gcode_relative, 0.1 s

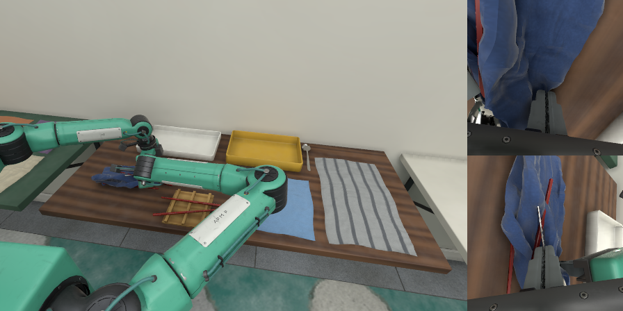R 611 -51 58, 58 44 -69, 67 22 71, 2. L 690 -76 14, 0 -14 -99, 99 15 -2, 2. Base. Camera -41 -431 698, 78 4 -62, 8 -100 4

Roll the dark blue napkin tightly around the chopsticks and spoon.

T1 G91 G1 X0.0 Y0.0 Z0.0 A0.0 B0.0 C0.0 S3.1
T2 G91 G1 X-1.4 Y0.1 Z0.0 A0.0 B0.0 C0.0 S0.0
